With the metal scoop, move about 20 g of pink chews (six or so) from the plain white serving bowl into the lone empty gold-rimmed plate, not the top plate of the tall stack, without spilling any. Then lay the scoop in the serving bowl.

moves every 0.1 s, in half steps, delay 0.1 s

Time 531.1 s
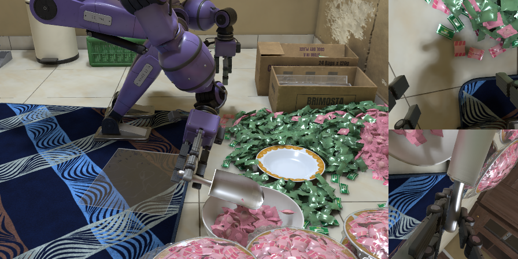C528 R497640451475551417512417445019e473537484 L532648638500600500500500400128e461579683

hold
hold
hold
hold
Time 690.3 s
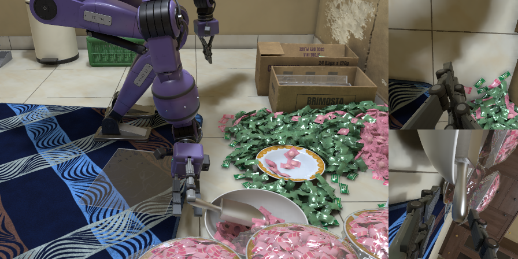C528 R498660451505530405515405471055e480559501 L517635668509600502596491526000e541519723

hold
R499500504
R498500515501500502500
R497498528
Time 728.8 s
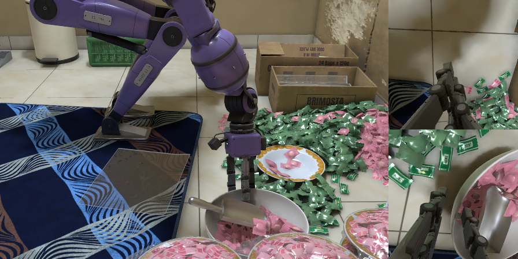C528 R534666470504595469511469406032e493533483 L517635668509600502596491526000e541519723

hold
hold
hold
hold
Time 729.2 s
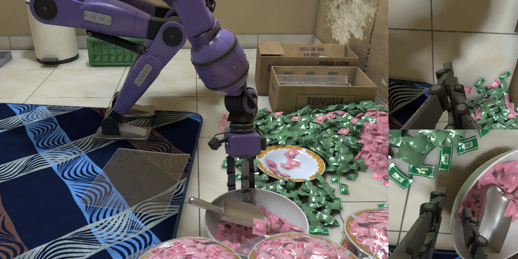C528 R534666470504595469511469406032e493533483 L517635668509600502596491526000e541519723

hold
hold
hold
hold
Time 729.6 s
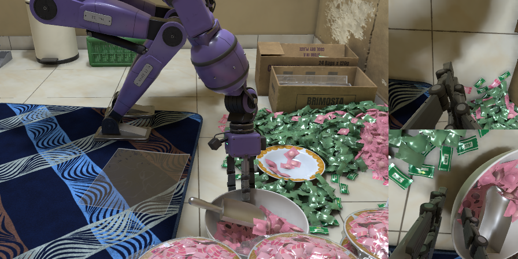C528 R534666470504595469511469406032e493533483 L517635668509600502596491526000e541519723

hold
R500500500500500500468
hold
hold
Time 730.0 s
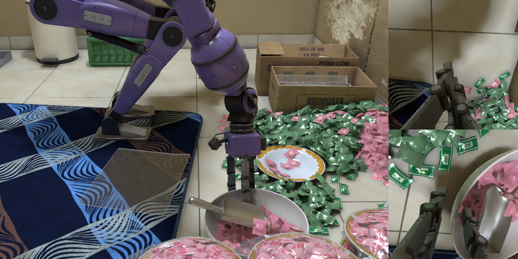C528 R534666470504595469511469406032e493533483 L517635668509600502596491526000e541519723

hold
hold
hold
hold
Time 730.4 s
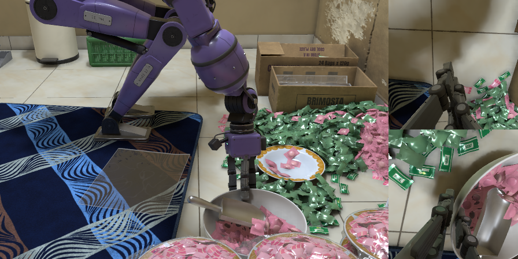C528 R534667470504595470512470405009e493533483 L517635668509600502596491526000e541519723

hold
hold
R501496502
R500496506
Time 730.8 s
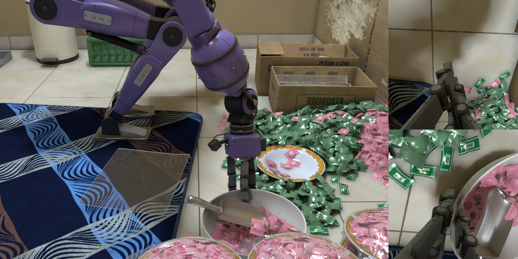C528 R534667470504596471511471405008e493532483 L517635668509600502596491526000e541519723

R498496509
R496496509
R498496507
R499496504
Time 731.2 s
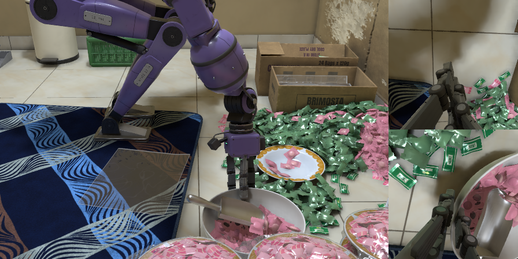C528 R534667472504596471512471405008e493532483 L517635668509600502596491526000e541519723

hold
hold
R500496500
hold
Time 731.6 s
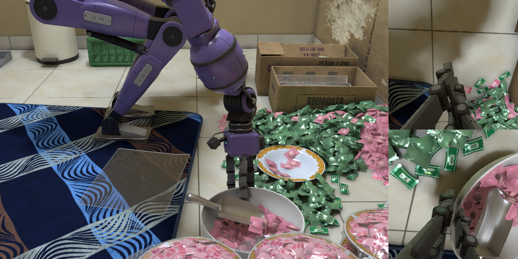C528 R534667472504596471511471405008e493533483 L517635668509600502596491526000e541519723

hold
hold
hold
hold
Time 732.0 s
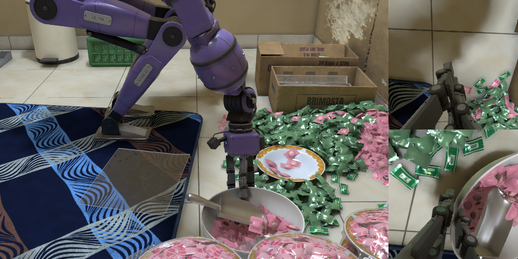C528 R534667472504596471511471405008e493533483 L517635668509600502596491526000e541519723

hold
hold
hold
hold
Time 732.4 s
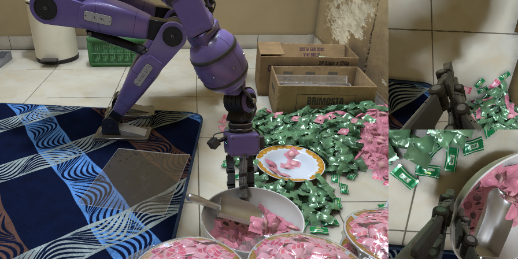C528 R534667472504596471511471405008e493533483 L517635668509600502596491526000e541519723

hold
hold
hold
hold
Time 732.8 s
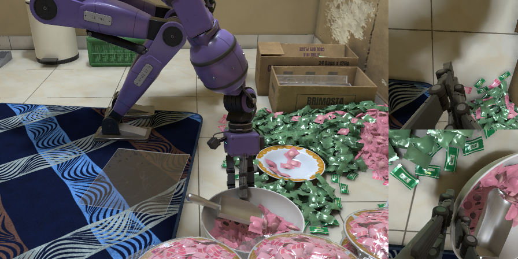C528 R534667472504596471511471405008e493533483 L517635668509600502596491526000e541519723

hold
hold
hold
hold
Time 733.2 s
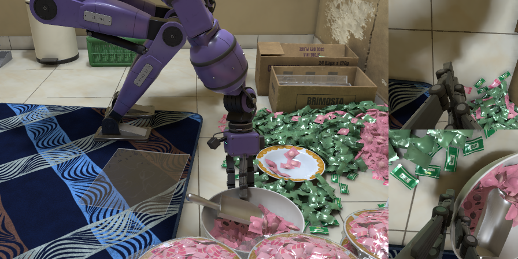C528 R534667472504596471511471405008e493533483 L517635668509600502596491526000e541519723

hold
hold
hold
hold
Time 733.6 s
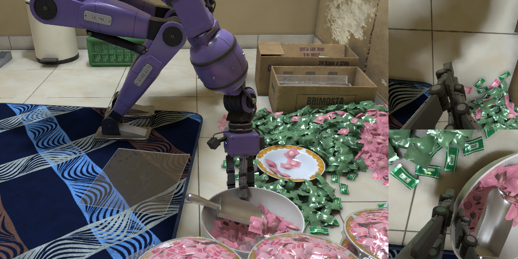C528 R534667472504596471511471405008e493533483 L517635668509600502596491526000e541519723

hold
hold
hold
hold
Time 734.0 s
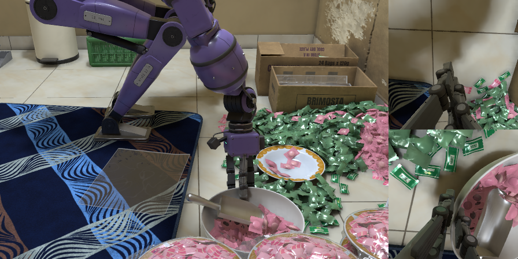C528 R534667472504596471511471405008e493533483 L517635668509600502596491526000e541519723

hold
hold
hold
hold
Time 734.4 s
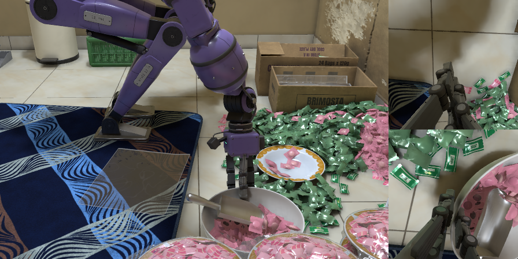C528 R534667472504596471511471405008e493533483 L517635668509600502596491526000e541519723

hold
hold
hold
hold
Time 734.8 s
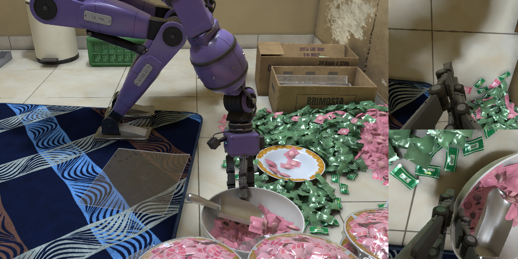C528 R534667472504596471511471405008e493533483 L517635668509600502596491526000e541519723

hold
hold
hold
hold
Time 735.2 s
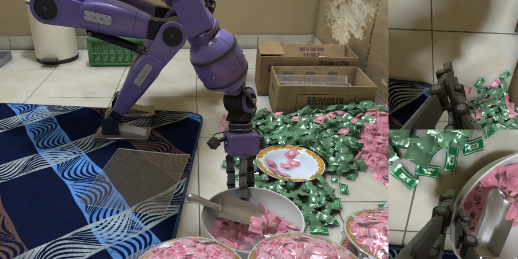C528 R534667472504596471511471405008e493533483 L517635668509600502596491526000e541519723

hold
hold
hold
hold
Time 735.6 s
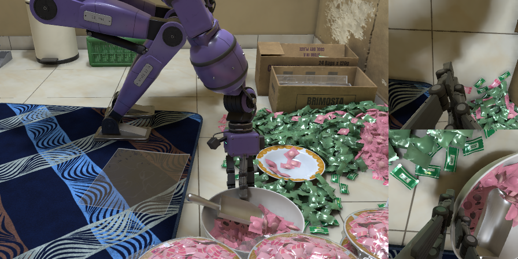C528 R534667472504596471511471405008e493533483 L517635668509600502596491526000e541519723

hold
hold
hold
hold
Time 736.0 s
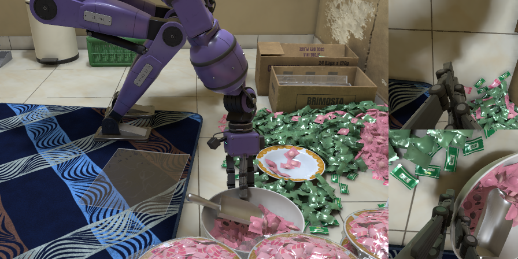C528 R534667472504596471511471405008e493533483 L517635668509600502596491526000e541519723

hold
hold
hold
hold
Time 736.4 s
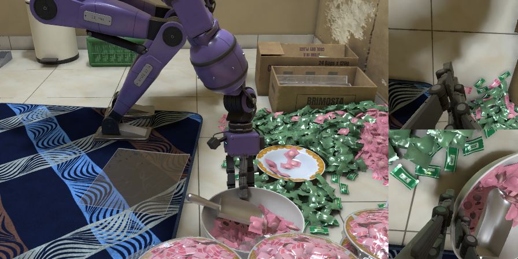C528 R534667472504596471511471405008e493533483 L517635668509600502596491526000e541519723

hold
hold
hold
hold
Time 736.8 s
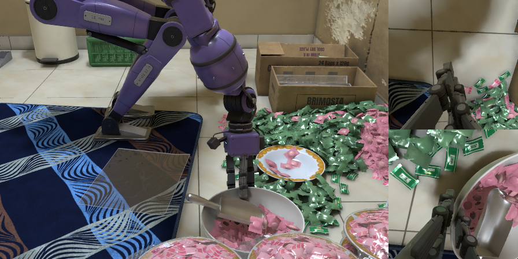C528 R534667472504596471511471405008e493533483 L517635668509600502596491526000e541519723

hold
hold
hold
hold
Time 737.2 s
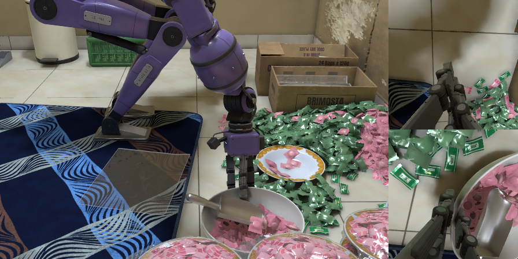C528 R534667472504596471511471405008e493533483 L517635668509600502596491526000e541519723

hold
hold
hold
hold
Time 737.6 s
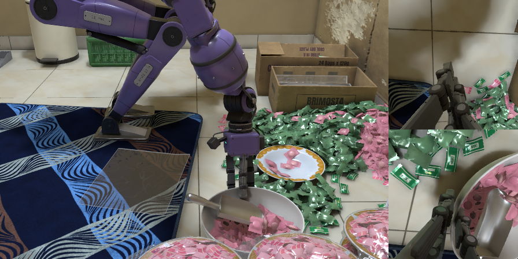C528 R534667472504596471512471405008e493533483 L517635668509600502596491526000e541519723

hold
hold
hold
hold
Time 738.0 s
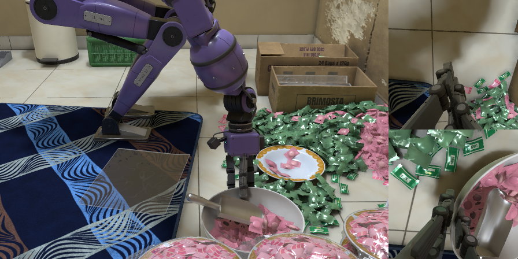C528 R534667472504596471512471405008e493533483 L517635668509600502596491526000e541519723

hold
hold
hold
hold
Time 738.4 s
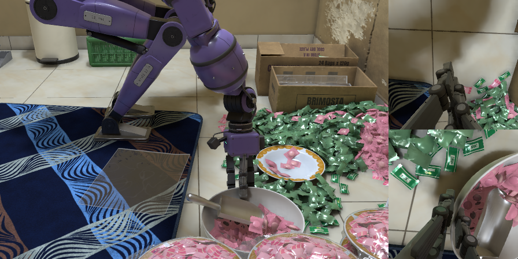C528 R534667472504596471512471405008e493533483 L517635668509600502596491526000e541519723

hold
hold
R498496501
R499496504
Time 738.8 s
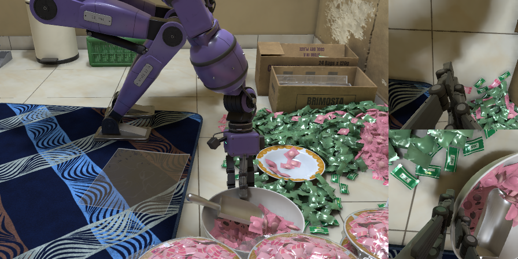C528 R534667472504596471512471405008e493533483 L517635668509600502596491526000e541519723

R498496509
R497496511
R493496514
R494496518e500500500
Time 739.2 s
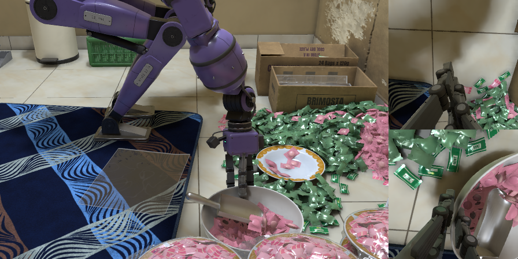C528 R533667474504596471512471405008e492533483 L517635668509600502596491526000e541519723

R493496520e504502501
R494496518e498502501
R494496518
R494496516
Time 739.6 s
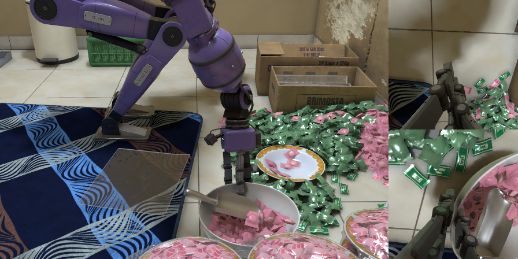C528 R532667478504596471512471405008e492533483 L517635668509600502596491526000e541519723

R497496513
R498496509
R498496507
R499496502496500499523
